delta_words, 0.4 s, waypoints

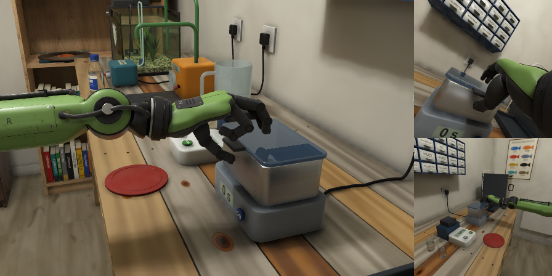R 66 244 574, 69 70 16, 70 -71 9, 60, tips 15 9 124, 23 85 125, 6 84 125, -10 40 66. Camera 387, 0 38 92, 100 -1 0

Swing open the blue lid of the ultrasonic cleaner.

R right 7 up 42 away 3 tipnear 4 cw 3 tipleft 2 open 1t500500500i500500500m500500500r500500501
